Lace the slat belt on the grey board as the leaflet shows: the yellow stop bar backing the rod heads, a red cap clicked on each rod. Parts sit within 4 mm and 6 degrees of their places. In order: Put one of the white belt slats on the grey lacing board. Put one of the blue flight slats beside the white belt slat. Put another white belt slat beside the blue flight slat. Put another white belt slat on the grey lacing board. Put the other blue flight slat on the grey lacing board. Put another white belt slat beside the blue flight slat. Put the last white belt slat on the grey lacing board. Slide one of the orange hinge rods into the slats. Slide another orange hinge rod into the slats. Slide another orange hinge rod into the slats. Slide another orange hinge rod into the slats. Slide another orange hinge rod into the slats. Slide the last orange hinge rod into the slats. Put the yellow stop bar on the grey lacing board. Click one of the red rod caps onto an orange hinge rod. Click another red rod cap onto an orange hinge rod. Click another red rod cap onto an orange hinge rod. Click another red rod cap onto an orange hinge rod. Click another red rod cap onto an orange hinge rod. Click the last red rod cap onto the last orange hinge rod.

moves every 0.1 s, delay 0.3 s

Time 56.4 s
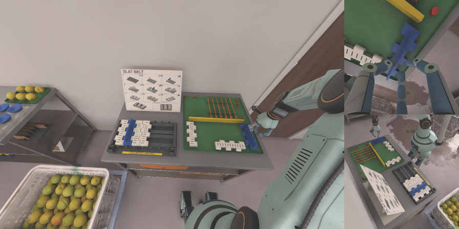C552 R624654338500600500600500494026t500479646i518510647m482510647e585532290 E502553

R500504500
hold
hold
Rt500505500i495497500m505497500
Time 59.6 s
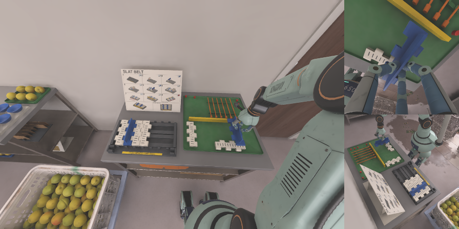C552 R590643339500600500600500495002t500488646i505505645m494504646e566520282 E502553

R437500501500499501500
R435499502
R435500502
R435500501500500502500
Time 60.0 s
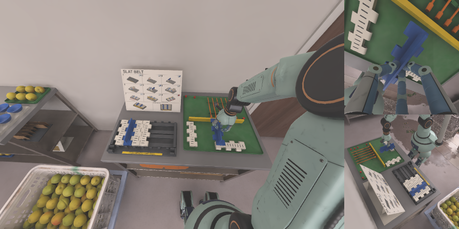C552 R559643339500600500600500495002t500488646i505505645m494504646e555518281 E502553

R437500501
R436500502
R435500502
R436500501500499501500
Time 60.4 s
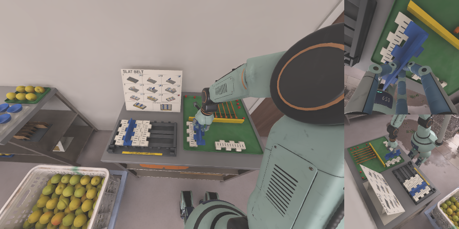C552 R531643340500600500600500496002t500488646i505505645m494504646e545518281 E502553

R436500501
R436500502
R435500502500500502500
R437502501
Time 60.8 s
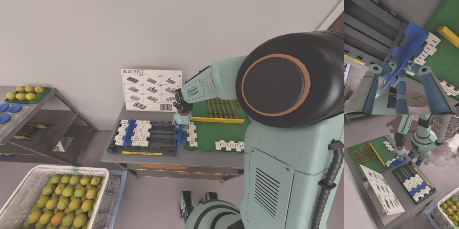C552 R506643340500600500600500497002t500488646i505505645m494504646e534521284 E502553

R442505501t500517490m515487488
R461512501
R481518501
R494515501
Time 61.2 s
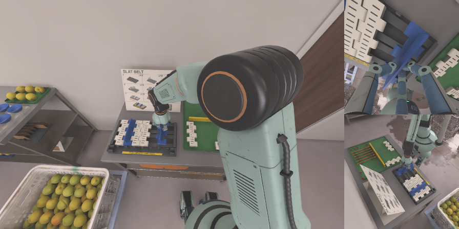C552 R477645341499600500600501497002t500488646i505505645m494504646e521528287 E502553

R498507501
R500502500
hold
hold
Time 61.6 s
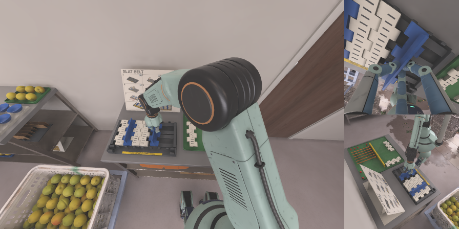C552 R474650341498600500600502496002t500488646i505505645m494504646e517532290 E502553

hold
R500503501500496501500
R500507502500494502500
R497508502500496502500i483488487m514487489
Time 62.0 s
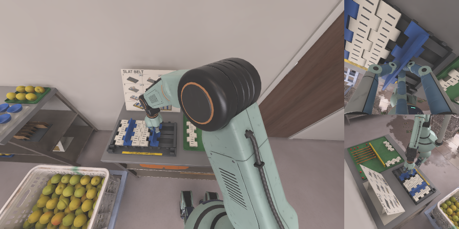C552 R474650341498600500600502497002t500488646i505505645m494504646e517532290 E502553

R493506501
R490503500
R489502500
R493501500
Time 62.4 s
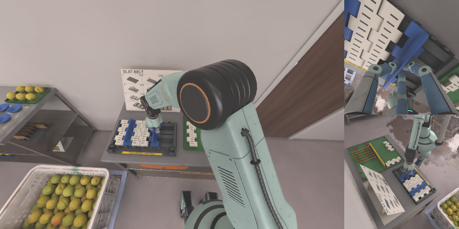C552 R473653342496600500600504502002t500488646i505505645m494504646e516534291 E502553

hold
hold
Rt500513493i487490490m511491492
Rt500505498i495497497m504497498
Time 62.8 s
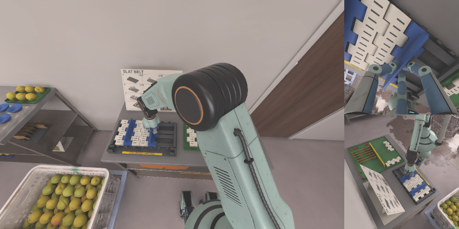C552 R470654342496600500600504502002t500488646i505505645m494504646e515535292 E502553

R500499500t500499500i501501500m499500500
R500498500t500497500i503501500m497501500
R500493500t500495500i504502500m496502500
R500488500t500492499i509504500m491505499
R500486500t500494500i509504501m491505500
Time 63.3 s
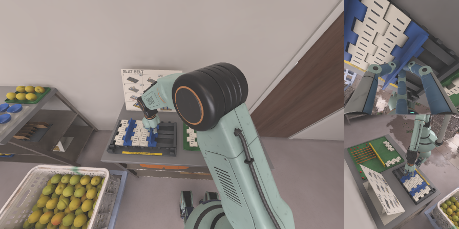C552 R470654342496600500600504502006t500485647i507506646m492505647e515535291 E502553

R500487500t500498500i507502501m494503500
R500492500
R500497500m499500500
hold
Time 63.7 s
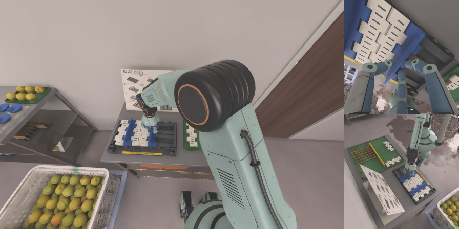C552 R470648342496600500600504502023t500479647i515510646m484510646e516532290 E502553

Ri501500500
R502500500t500494500i506503500m494503500
R510498499t500482500i516509500m484509500
R521495499
R536495499500501499500
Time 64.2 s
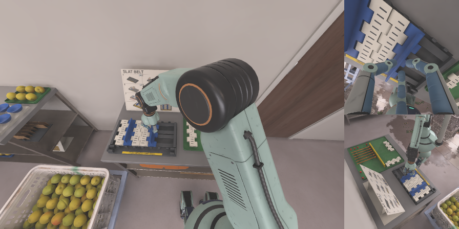C552 R470647342496600500600504502024t500479647i517510646m483510646e517532289 E502553

R550498499500502499500t500497500i505503500
R556500498500502499500
R559500498500502498500
R559500498500502498500
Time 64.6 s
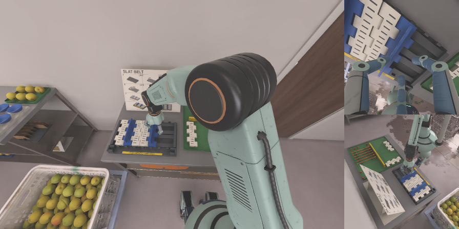C552 R482646341496600500600504501058t500462647i531518646m468518647e524527287 E502553

R560500498500502498500
R560500498500502498500
R557503498499502498500
R547513498500502498500
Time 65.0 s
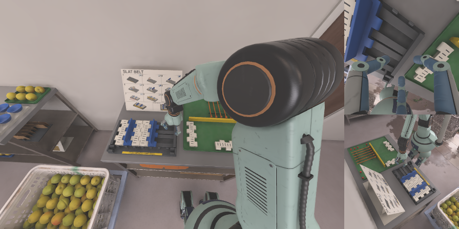C552 R511646340498600501600502498060t500462647i533519646m467519647e536521285 E502553

R534524499
R519527500500501499500
R508523500
R502515499
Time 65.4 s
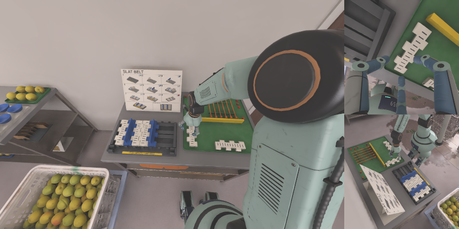C552 R530650339499600500600501495060t500462647i533519646m467519647e543522286 E502553

R500507500
R500502500
hold
hold
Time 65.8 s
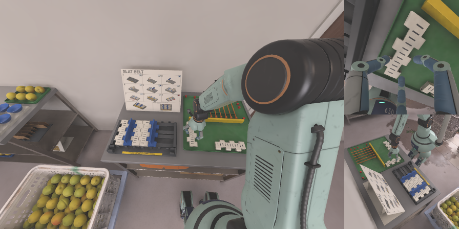C552 R534658339500600500600500495060t500462647i533519646m467519647e544525291 E502553

R500509501
R500518502500501500500
R500521502
R500517501
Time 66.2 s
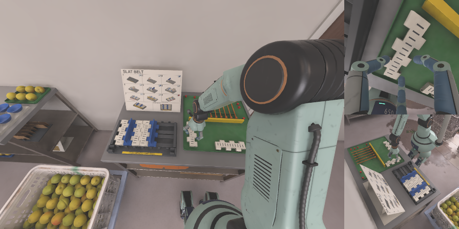C552 R534660339500600500600500495060t500462647i533519646m467519647e543526292 E502553

R500510500
hold
hold
hold
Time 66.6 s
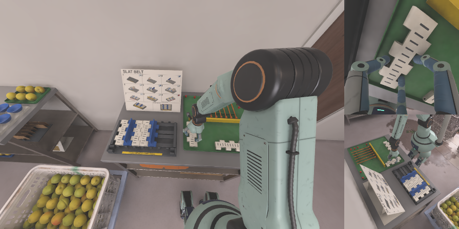C552 R534667340500600500600500494060t500462647i533519646m467519647e543530296 E502553

Rt500512500i490494500m510494500
hold
Rt500512500i490494500m510494500
Rt500500499i501500500m505497500
Ri502500500m505496500
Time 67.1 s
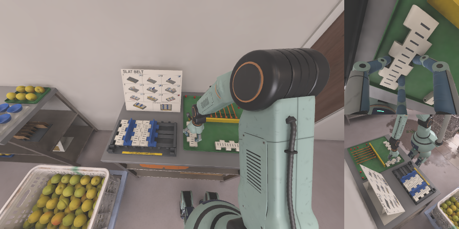C552 R534667340500600500600500494045t500470647i527516647m473516647e543530296 E502553

Rt500508498i494496498m505496498
Rt500515496i485491495m512492494
Rt500521493i479487491m519488490
Rt500521492i482486490m519486489
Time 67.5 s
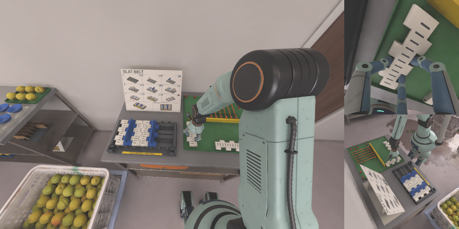C552 R534667340500600500600500494041t500470647i524515647m477515647e543530296 E502553

Ri484486491m517486490
Rt500520492
Rm516486491
hold
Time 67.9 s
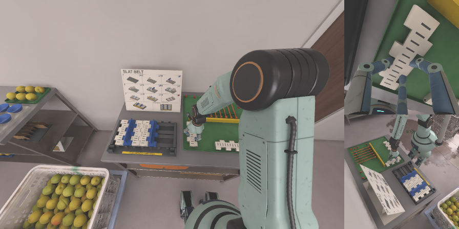C552 R534667340500600500600500494036t500472647i521514646m480514646e543530296 E502553

R500494500
R500483500
R493471499i485486491m515485491
R481462499
R466467498
R452482497
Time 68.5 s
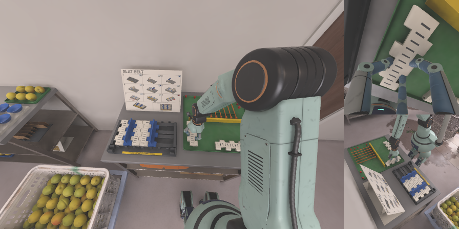C552 R533662340500600500600500494036t500472647i521514646m480514646e543526292 E502553

R443494497500499501500
R442500496i486485491m515484491
R443501496
R444504496500499502500
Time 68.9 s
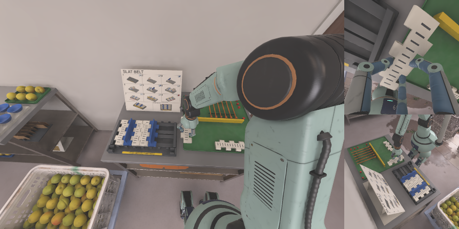C552 R517651339500600501600500494036t500472647i520514646m480514646e536523287 E502553

R456509497
R477516499
R492516500t500521491i487485492m514484491
R498510500
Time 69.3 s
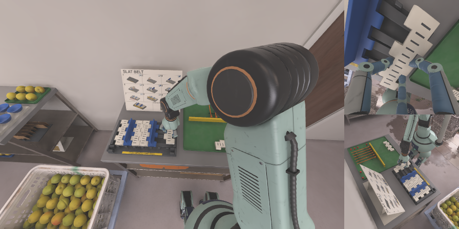C552 R491653337499600501600501495036t500471647i520514646m480514646e525527288 E502553

hold
hold
hold
R501504499500500501500i488485493m513484492
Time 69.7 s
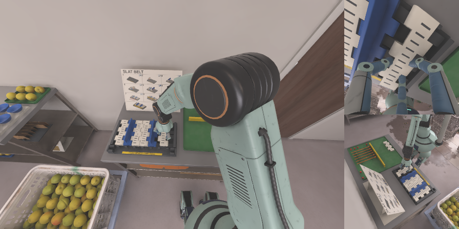C552 R488658337498600500600502495036t500471647i520514646m480513646e523530290 E502553

R501508499501500502500
R501509500
R501507500
R500504500
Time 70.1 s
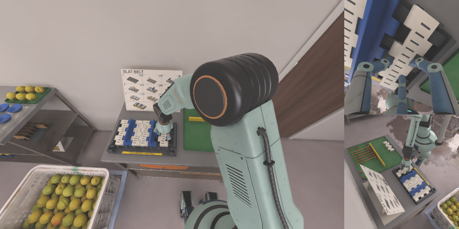C552 R488660337497600501600503495036t500471647i521513646m480513646e523531291 E502553

hold
hold
R500500500t500517494i491488495m511490495
Rt500506499i497496499m503496499
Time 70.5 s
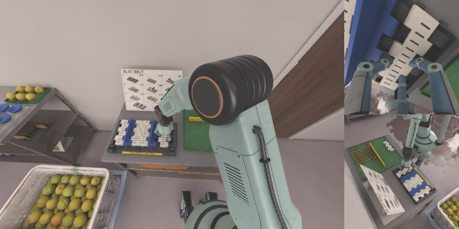C552 R489662337496600501600504495037t500470648i521514646m479514646e522532292 E502553

Rt500499500i501500500m499500500
Rt500497500i503501500m497501500
Rt500495500i504502500m496502500
Rt500492499i510505500m490505500
Rt500495499i510504500m490504500
Rt500499499i506502500m493502500
R500500500499500501500
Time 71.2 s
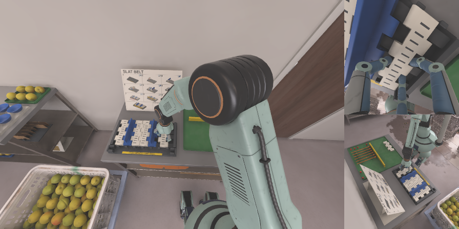C552 R489662337496600501600504495052t500463647i528517646m473517646e522532292 E502553

R501499500500500505500
R502498500500500510500
R502497499500499515500
R502497500500500517500
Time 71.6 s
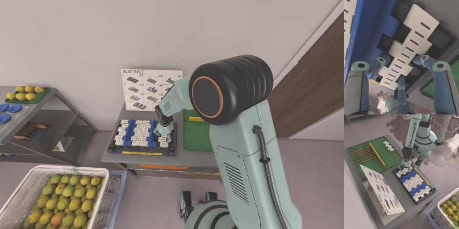C552 R489662337493600501600507495057t500463647i532518646m468518646e523531292 E502553

R500497501501500514500
R497499502501500509500
R493500501
R490500500
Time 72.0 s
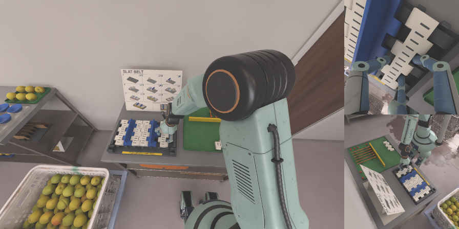C552 R488660337471596502596529496057t500463647i532518646m468518646e529529292 E502553

R489500500
R490500500i500500501
R494500500
R498499500
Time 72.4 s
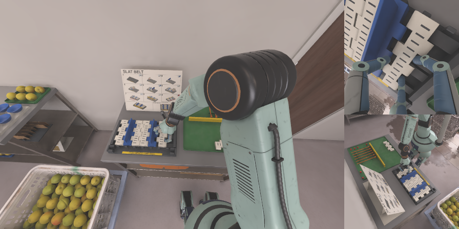C552 R485660337469595502595531496057t500463647i531518646m468518646e529530293 E502553

R502494500
R504489500
R504487500
R502487500
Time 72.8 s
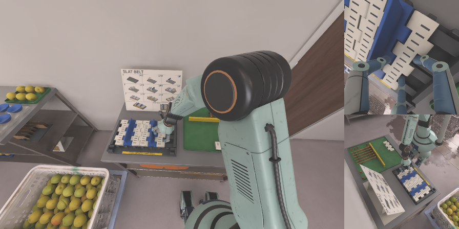C552 R484659337469595502595531496057t500463647i532519647m468518646e528530292 E502553

R501491500
hold
hold
hold
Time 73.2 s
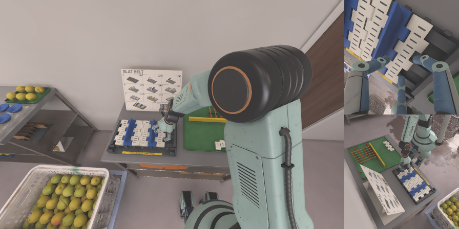C552 R485654337469595502595531496057t500463647i532519647m468518646e530527289 E502553

R510497498498504499500t500499500i501500500m499501501
R522495496497510498500
R539496494495517497500m499501500
R552499493493523496500
R559499491492526495500
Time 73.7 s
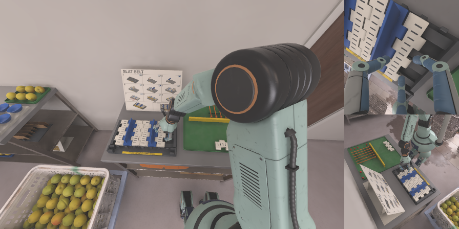C552 R491653336471596502595529485059t500462647i532519647m467519647e532525288 E502553

R562500490492527494500
R562500490493528494500
R562500491494528494500
R562500491494528494500
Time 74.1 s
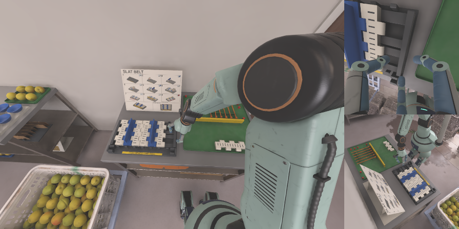C552 R514653332477597501585521452059t500462647i532519647m467519646e542521284 E502553

R562501490494528493500
R561501490495527493500
R562500490496528493500
R563500490497528493500
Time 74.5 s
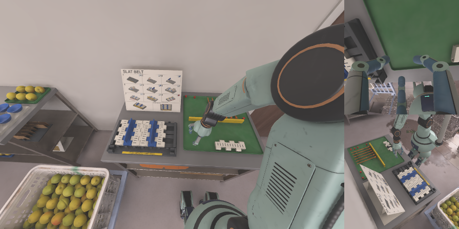C552 R544653327486599501554508416060t500462647i532519647m467519646e551518281 E502553

R562501490497528493500
R561501491498528494500
R555502492498525494500
R539510494499518495500
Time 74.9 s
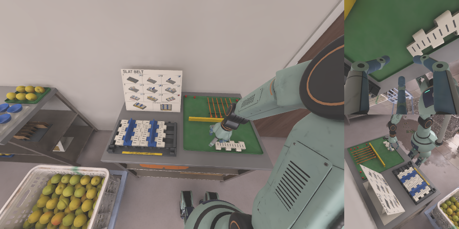C552 R568653323494600501520502402060t500462647i532519647m467519646e560517279 E502553

R520517496499509497500
R508514499500504498500
R503506500
R501502500500500499500
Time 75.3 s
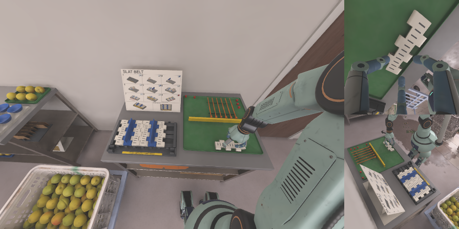C552 R584657321499600500493500400060t500462647i532519647m467519646e566519282 E502553

hold
hold
hold
R499510499
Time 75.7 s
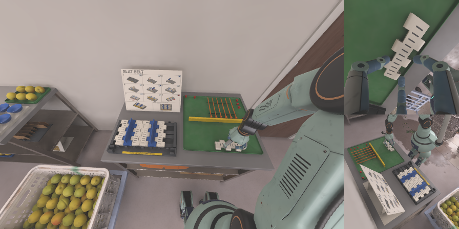C552 R585658321500600500492500400060t500462647i532519647m467519646e567520283 E502553

R498519499500501500500
R499521500
R500517500
R500510500
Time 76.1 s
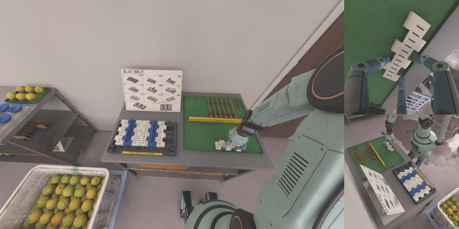C552 R585663321500600500492500400060t500462647i532519647m467519646e568523286 E502553

hold
hold
Rt500506500i494496499m505497500
Rt500512500i489493499m510494500
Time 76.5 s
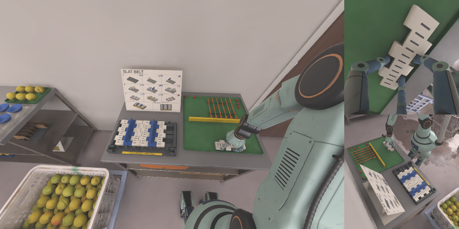C552 R585667321500600500491500400059t500462647i532519647m467519646e569526289 E502553

Rt500512500i489494500m510494500
Rt500505500i500501500m509495500
Rt500506497i495496497m504497498
Rt500512494i487490493m510492494
Rt500517493i481486490m516488491
